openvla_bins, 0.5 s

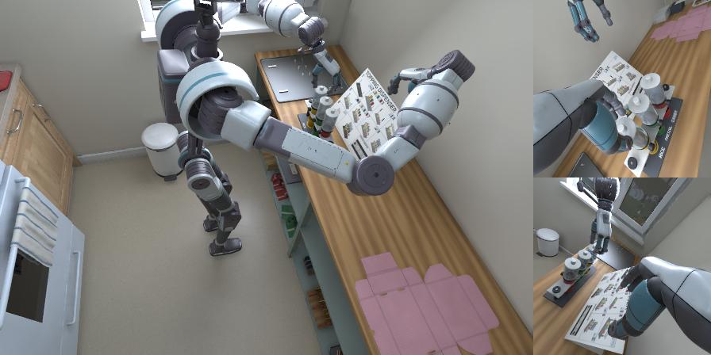R 517 -305 1184, -6 56 83, -28 -81 52, 84, tips 22 6 153, 30 110 155, 6 110 155. L 258 -413 1390, -9 55 83, -91 -38 16, 48, tips 21 -23 153, 30 -91 155, 6 -92 154. Base. Camera 2012, 7 -56 -83

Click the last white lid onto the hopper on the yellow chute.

128 128 128 128 128 128 181 128 128 128 128 128 128 128 128 128 129 122 120 128 128 128 99 128 129 128 128 127 128 128 128 128 128 128 128
